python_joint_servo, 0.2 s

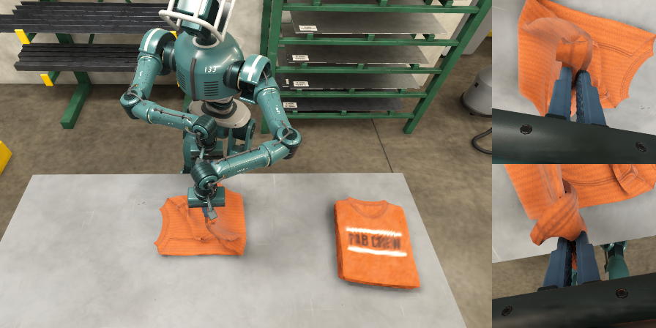R joints 87 -16 -81 72 83 -99 61, 379 171 1052, 1 0 -100, 45 -89 1, 7. L joints 86 41 -78 78 86 -99 -117, 545 257 1053, -1 0 -100, 45 -89 0, 7. Torso joints 455. Base. Camera 984 550 1974, -58 -22 -79, -39 92 3
right.servo_j([1.513, -0.280, -1.406, 1.255, 1.450, -1.725, 1.056])
right.gripper.move(0.007)
left.servo_j([1.505, 0.719, -1.365, 1.368, 1.496, -1.722, -2.040])
left.gripper.move(0.007)
torso.move(0.455)
base.move(0.000, 0.000, 0.000)

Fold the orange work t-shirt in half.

right.servo_j([1.492, -0.258, -1.421, 1.269, 1.437, -1.711, 1.048])
right.gripper.move(0.005)
left.servo_j([1.487, 0.700, -1.370, 1.355, 1.483, -1.702, -2.036])
left.gripper.move(0.005)
